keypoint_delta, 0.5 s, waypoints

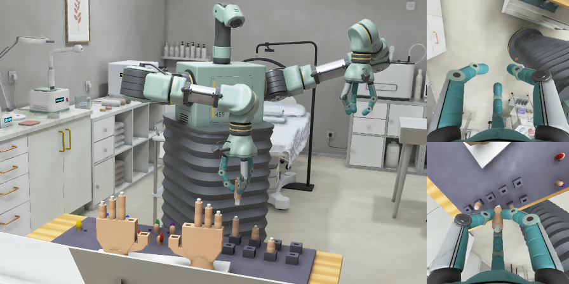R 83 444 1440, 0 100 0, -27 0 96, 12, tips 0 -14 146, 12 7 146, -12 7 146. L 464 265 1739, 0 100 0, -89 0 -46, 39, tips 0 27 147, 24 -14 147, -24 -14 147. Base. Camera 653, 1 22 98, 100 -4 0

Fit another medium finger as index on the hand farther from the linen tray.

R426404444496500512501500488t500516492i482490488m520487487 L500500500496500498504500502t500500500i500500500m500500500 B500500500
